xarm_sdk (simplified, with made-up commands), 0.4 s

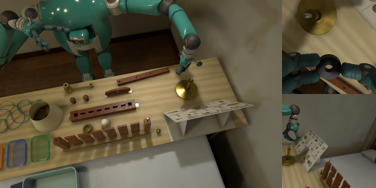R 389 -53 545, 57 82 -7, 79 -53 32, 126, tips 0 -75 146, 12 74 147, -12 74 147. L 500 532 265, 0 0 -100, 65 -76 0, 24, tips 0 23 129, 12 -19 130, -12 -19 130. Base. Camera 1039 175 1217, -42 9 -90, 21 98 0
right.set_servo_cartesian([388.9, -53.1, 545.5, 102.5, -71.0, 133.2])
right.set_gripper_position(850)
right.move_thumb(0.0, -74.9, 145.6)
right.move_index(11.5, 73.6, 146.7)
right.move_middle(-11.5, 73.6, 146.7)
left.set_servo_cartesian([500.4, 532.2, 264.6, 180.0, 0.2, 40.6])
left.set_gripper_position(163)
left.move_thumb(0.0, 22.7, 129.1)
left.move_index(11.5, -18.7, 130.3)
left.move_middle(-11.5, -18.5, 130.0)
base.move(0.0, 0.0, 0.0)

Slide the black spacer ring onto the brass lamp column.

right.set_servo_cartesian([389.2, -53.1, 545.4, 102.5, -71.0, 133.2])
left.set_servo_cartesian([512.1, 601.5, 219.2, 180.5, -0.3, 53.6])
left.set_gripper_position(62)
left.move_thumb(0.0, 20.3, 128.2)
left.move_index(11.5, -15.8, 129.3)
left.move_middle(-11.5, -17.0, 129.4)
base.move(-0.1, -0.1, 0.0)
